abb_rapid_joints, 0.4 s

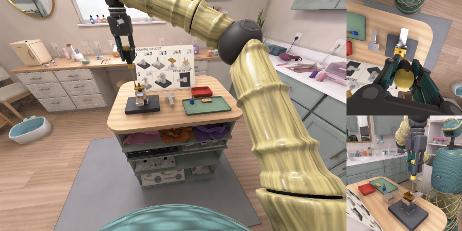R joints 116 3 94 64 111 106 -117, 766 156 299, 1 1 -100, -3 100 1, 31. Torso joints 503. Base. Camera 132 -34 463, 76 -2 -65, -4 -100 -2
MoveAbsJ [115.8,3.0,93.9,63.5,110.9,106.2,-117.4], vmax, fine, tool0;
g_MoveTo 30.5;
Set_torso [503.0];
Set_base [0.0,0.0,0.0];

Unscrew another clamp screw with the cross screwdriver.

MoveAbsJ [116.3,2.6,92.9,62.7,111.7,106.4,-118.9], vmax, fine, tool0;
g_MoveTo 0.0;
Set_base [0.1,0.0,0.0];
